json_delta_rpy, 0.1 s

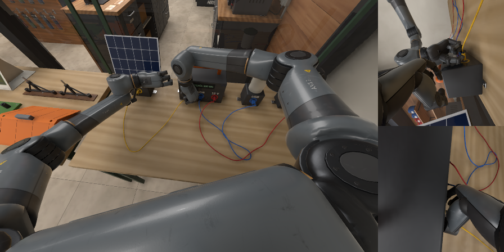R 594 -119 40, 43 30 -85, -62 -59 -52, 0, tips 16 35 107, 25 56 109, 6 45 63, -14 43 56. L 660 -39 135, 65 -68 -34, 61 74 -28, 11, tips 17 -27 108, 26 -66 109, 6 -44 75, -13 -40 67. Base. Head -14 58. Camera 115 -16 546, 51 -13 -85, -24 -97 0

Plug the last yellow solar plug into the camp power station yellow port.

{"right": {"position": {"x": 2.0, "y": -0.6, "z": 0.0}, "thumb": {"thumb_x": 0.6, "thumb_y": 1.7, "thumb_z": -1.2}, "index": {"index_x": 0.0, "index_y": -1.5, "index_z": -1.1}}}
